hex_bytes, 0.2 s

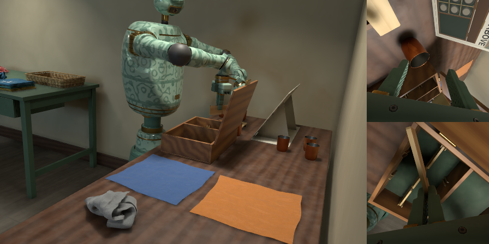R 194 338 1470, -1 100 0, 39 0 -92, 4. L 341 376 1671, 2 72 -69, 50 -61 -62, 61. Base. Camera 516, 2 28 96, 100 -7 0

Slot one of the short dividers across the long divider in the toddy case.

7EF8078277FF7FF698FFF8877907CE8E48EB6F5722800800800
